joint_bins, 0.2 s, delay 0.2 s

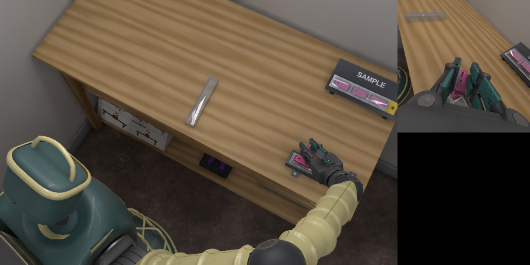R joints 155 31 -12 109 46 -47 57, 721 -347 111, 36 72 -59, 89 -45 0, 22. Torso joints 491. Camera 123 -471 1567, 26 27 -93, 67 -74 -3

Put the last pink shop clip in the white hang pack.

118 129 131 111 111 101 122 0 128
